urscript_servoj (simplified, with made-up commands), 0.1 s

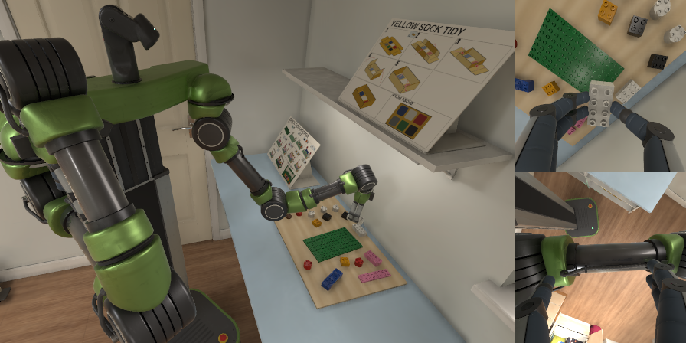R joints 3 79 131 2 110 -2, 248 -232 1394, 0 0 -100, 100 0 0, 126, tips 0 -75 146, 12 74 147, -12 74 147. L joints 41 29 90 -29 -93 -135, 481 629 925, 0 -5 -100, -8 100 -5, 25, tips 0 21 144, 12 -21 146, -12 -21 146. Torso joints 595. Base. Camera 726 -324 1699, -54 65 -54, 76 65 2
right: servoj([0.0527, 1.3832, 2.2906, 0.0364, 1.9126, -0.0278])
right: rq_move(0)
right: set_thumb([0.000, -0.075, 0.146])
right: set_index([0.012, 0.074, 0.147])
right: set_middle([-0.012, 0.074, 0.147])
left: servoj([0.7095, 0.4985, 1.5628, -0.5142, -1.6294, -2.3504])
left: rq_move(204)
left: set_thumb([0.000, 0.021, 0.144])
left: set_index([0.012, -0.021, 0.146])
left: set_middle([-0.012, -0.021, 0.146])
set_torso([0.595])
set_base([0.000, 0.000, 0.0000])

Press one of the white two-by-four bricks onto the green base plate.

right: servoj([0.0511, 1.3825, 2.2899, 0.0355, 1.9137, -0.0267])
left: servoj([0.7048, 0.4230, 1.5520, -0.3087, -1.4004, -2.6546])
left: rq_move(234)
left: set_thumb([0.000, -0.004, 0.133])
left: set_index([0.012, 0.000, 0.137])
left: set_middle([-0.012, 0.000, 0.137])
set_base([0.000, 0.000, -0.0004])
